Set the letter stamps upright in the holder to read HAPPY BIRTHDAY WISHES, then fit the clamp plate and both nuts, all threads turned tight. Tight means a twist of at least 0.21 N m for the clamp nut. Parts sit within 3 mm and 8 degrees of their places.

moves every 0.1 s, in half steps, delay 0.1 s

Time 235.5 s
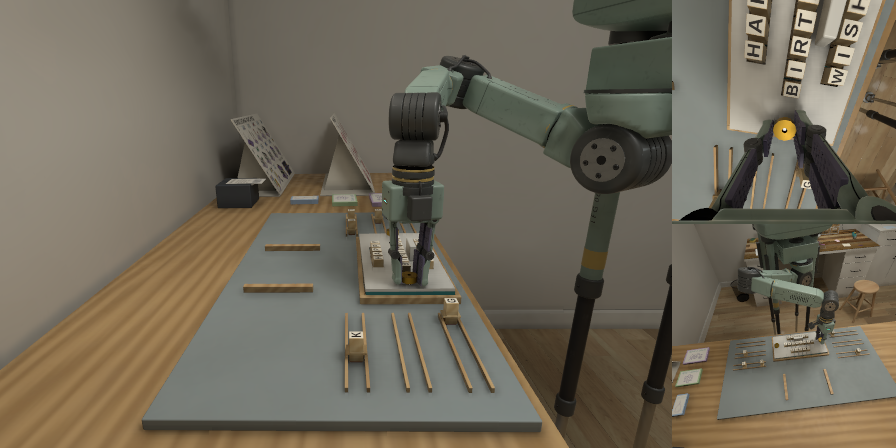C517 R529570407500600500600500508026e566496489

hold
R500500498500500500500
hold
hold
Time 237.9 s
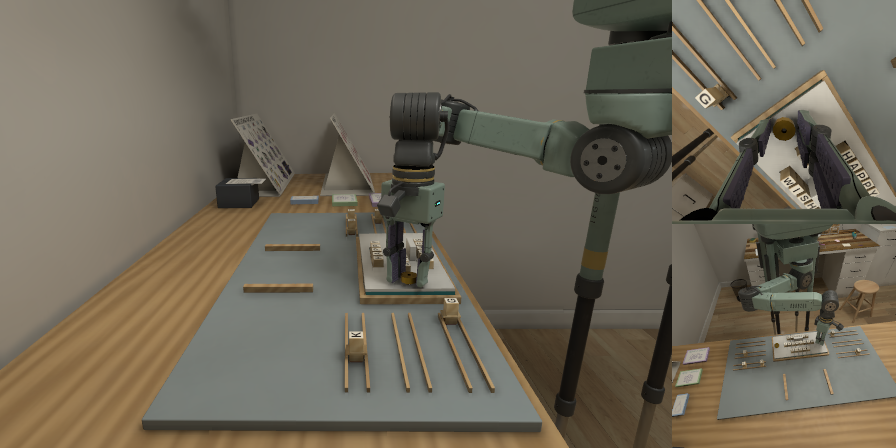C517 R529570407500600499416500554034e561517492

R500500500502382500500
R500500500500386500500
R500500500500386500500e500504500
R500500502500384500500e504492503
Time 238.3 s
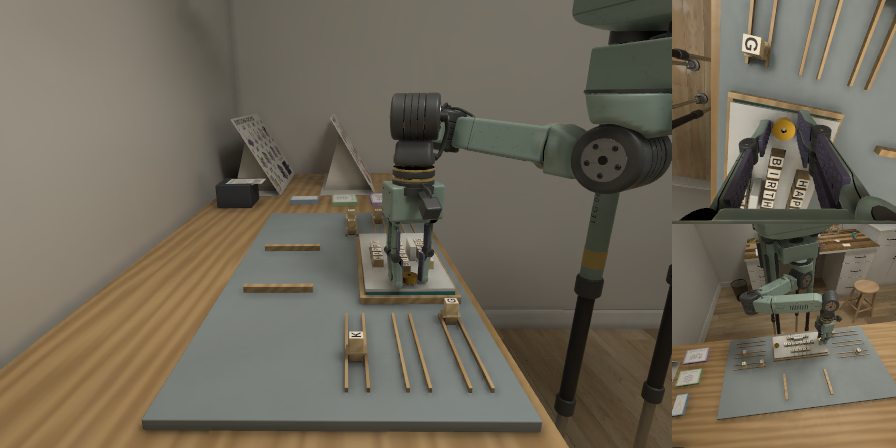C517 R529570407500600500404500473034e560522491

R500500502500386500500
R500500500500384500500
R500500500500384500500e498510500
R500500500500384500500e502480498
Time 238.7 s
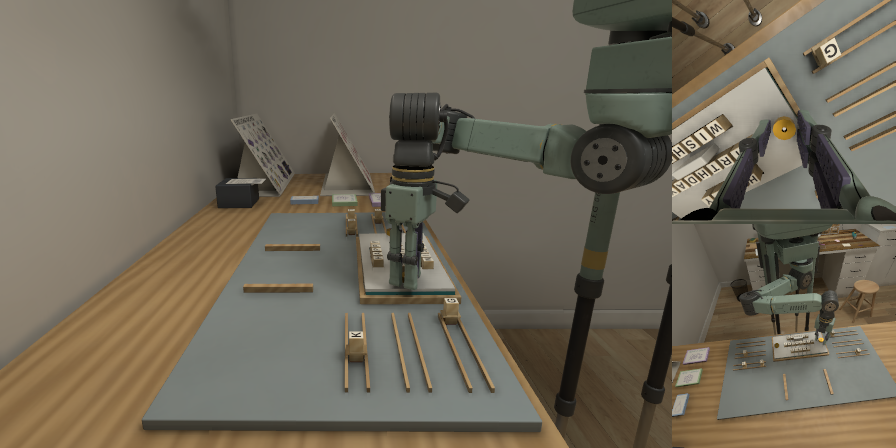C517 R529570407500600500455500411034e560523491

R500500500500388500500
R500500500500396502500
R498500500500418502500
R500500500502454500500
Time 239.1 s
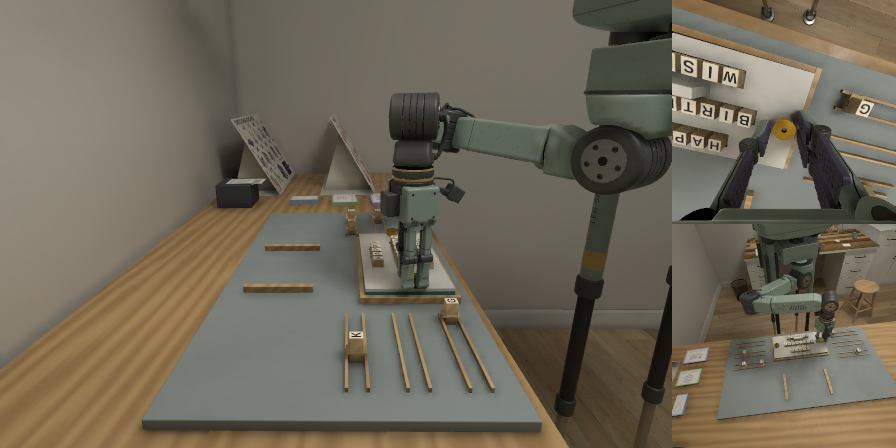C517 R529570407500600499531499405034e560522491

R500500500
R500500500500498500500
R500500500500500500490
hold
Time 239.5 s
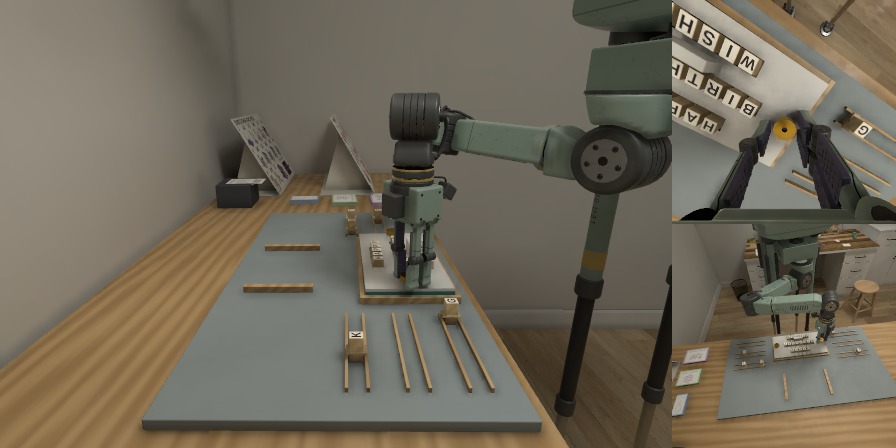C517 R529570407500600500550500413034e560523491

hold
hold
R500500500500500500495
hold
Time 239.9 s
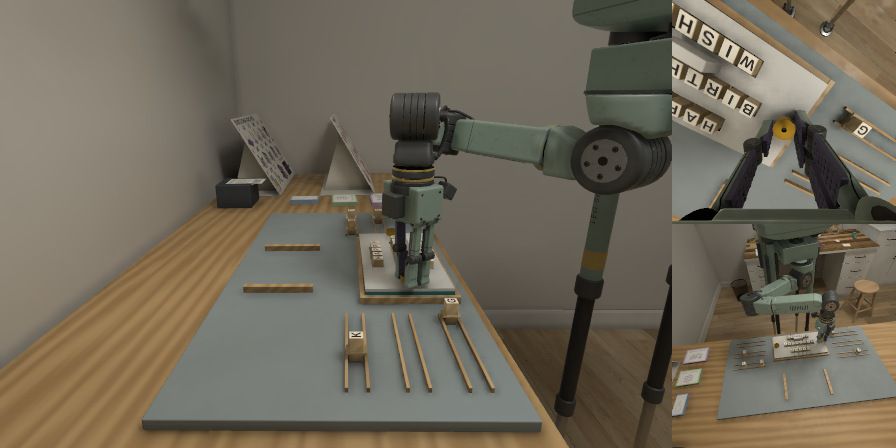C517 R529570407500600500550500413026e560523491

R500500500500514500500
R500500500500548500500
R500502500500580500500
R500502500500600500500
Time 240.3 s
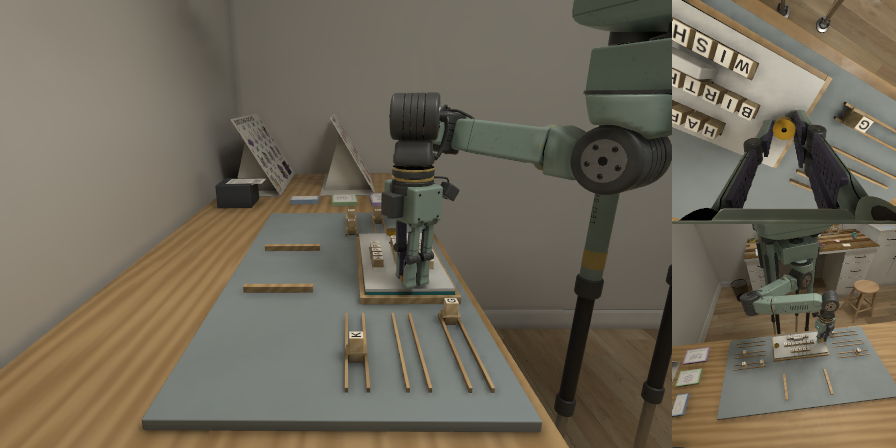C517 R529570407500600500537500407026e560522491

R500502500500610500500
R500502500500614500500
R500502500500618500500
R500502500500616500500
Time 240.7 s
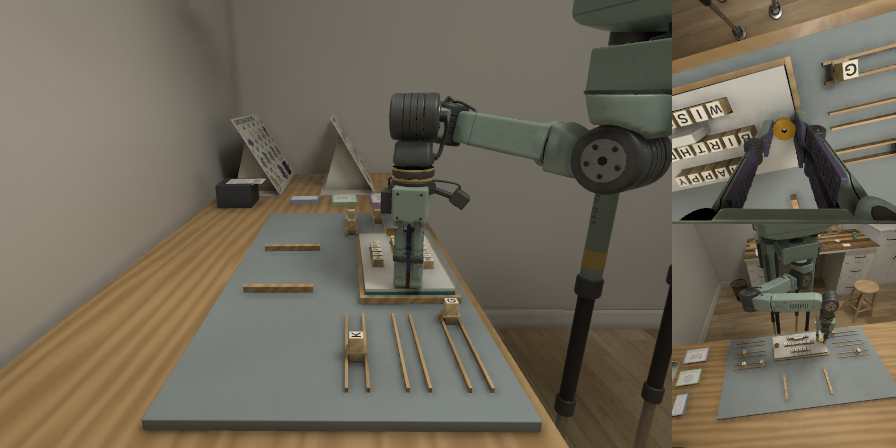C517 R529570407500600500463500407026e561517491

R500502500500616500500
R500502500500616500500
R500502500500616500500
R500502500500616500500
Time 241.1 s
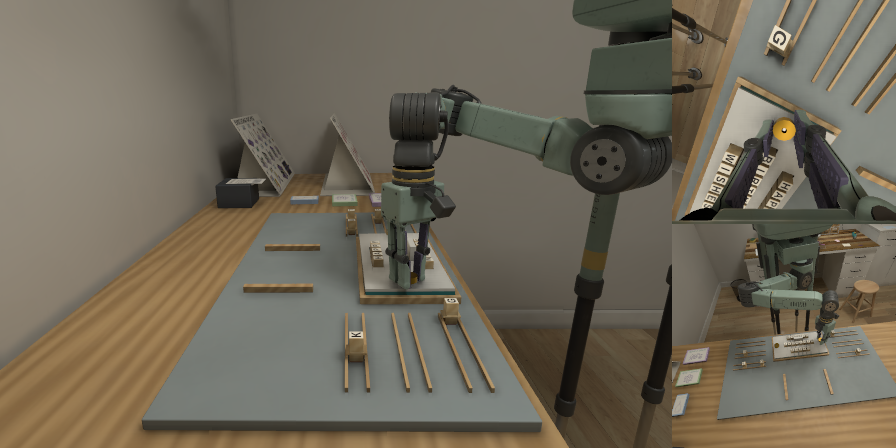C517 R529570407500600500406500466025e563511491

R500502500500618500500
R500502500500614500500
R500502500500614500500
R500502500500614500500
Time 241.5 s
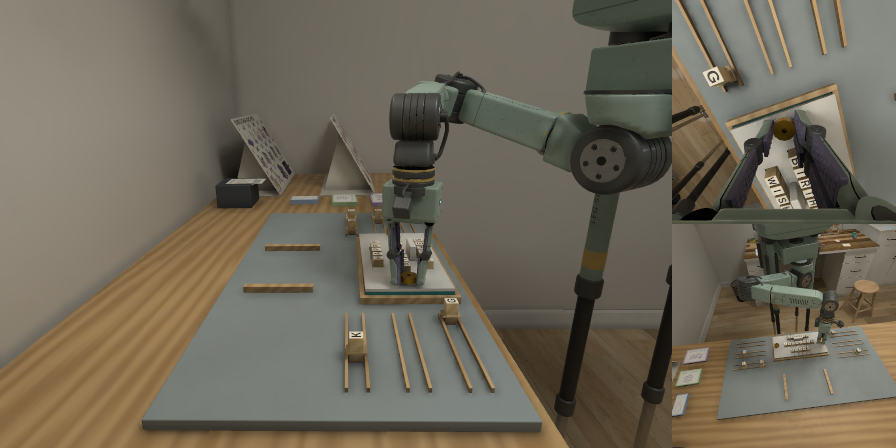C517 R529570407500600500411500546025e564503490

R500502500500616500500e505470493
R500502500500616498500e498500500
R500502500500614498500e498504502
R500502500500614500500e502494500
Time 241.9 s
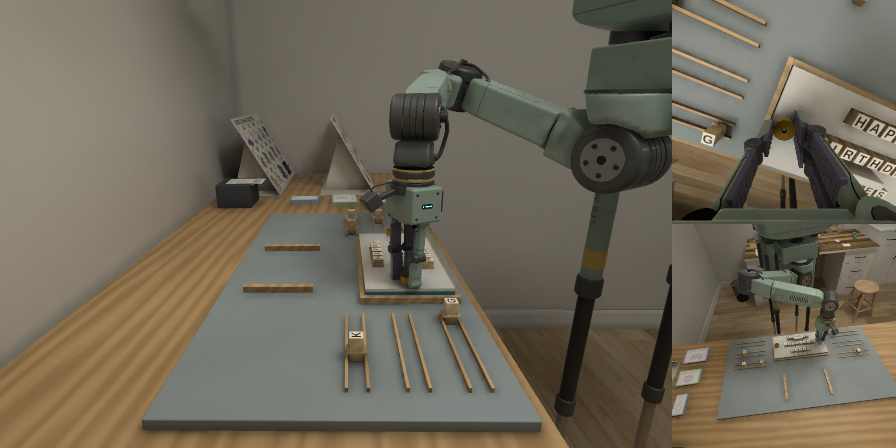C517 R529570407500600500475500597025e565498489

R500502500500604500500e499508504
R500502500500578500500
R500502500500552500500
R500502498500540500500e500496500
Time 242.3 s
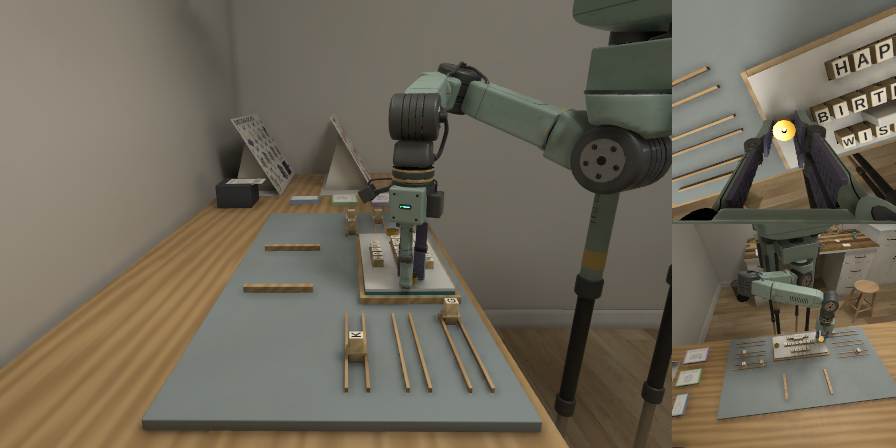C517 R529570407500600500544500590025e565499489

R500502498500538500500
R500502498498538500500
R500502498498550500500e500506502
R500502500500578500500e497514504
